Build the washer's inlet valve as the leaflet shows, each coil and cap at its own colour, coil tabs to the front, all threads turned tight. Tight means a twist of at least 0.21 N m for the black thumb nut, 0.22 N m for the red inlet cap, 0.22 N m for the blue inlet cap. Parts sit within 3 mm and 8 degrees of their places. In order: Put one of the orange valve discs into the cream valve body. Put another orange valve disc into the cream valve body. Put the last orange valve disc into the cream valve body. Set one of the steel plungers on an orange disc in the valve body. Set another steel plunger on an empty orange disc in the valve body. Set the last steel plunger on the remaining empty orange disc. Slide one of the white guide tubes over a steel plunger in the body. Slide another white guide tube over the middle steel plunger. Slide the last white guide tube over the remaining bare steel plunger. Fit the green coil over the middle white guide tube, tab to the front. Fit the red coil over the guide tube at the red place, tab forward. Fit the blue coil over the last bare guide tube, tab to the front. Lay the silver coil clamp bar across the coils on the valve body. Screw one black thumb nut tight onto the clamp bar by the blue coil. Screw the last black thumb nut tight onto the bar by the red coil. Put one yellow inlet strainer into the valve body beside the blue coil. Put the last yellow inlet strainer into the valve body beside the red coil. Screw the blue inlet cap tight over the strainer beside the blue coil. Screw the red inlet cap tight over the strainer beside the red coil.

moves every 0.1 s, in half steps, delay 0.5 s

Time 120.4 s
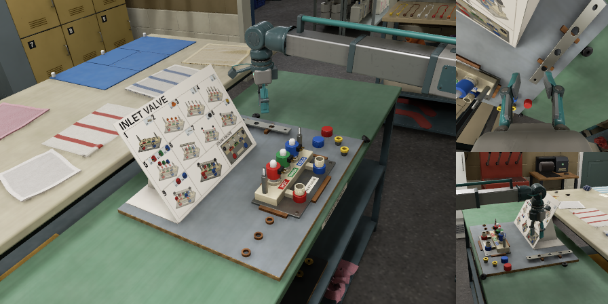C533 R515644540500600500505500600045e534588525

R498528503
hold
R500504500
hold
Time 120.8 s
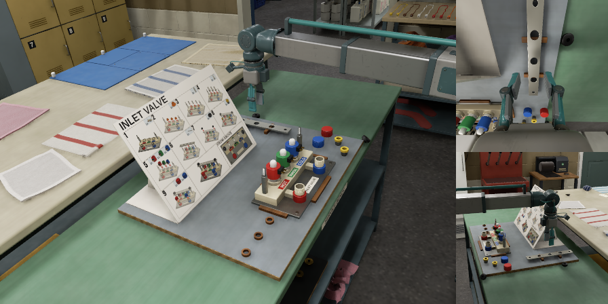C533 R510651554500600499551501586045e529594538

hold
R501524498
R499546497
R499554497
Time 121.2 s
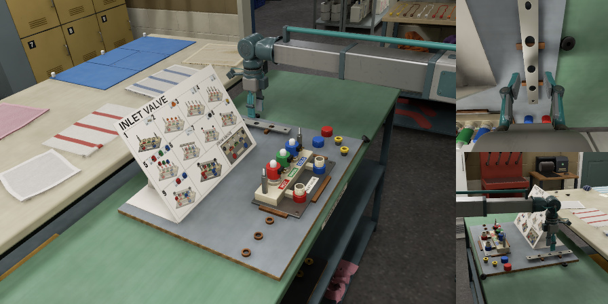C533 R509657555500600500553500584045e529599539

R498546499
R501530498
R500518500500500500477
R500510500
R500506500
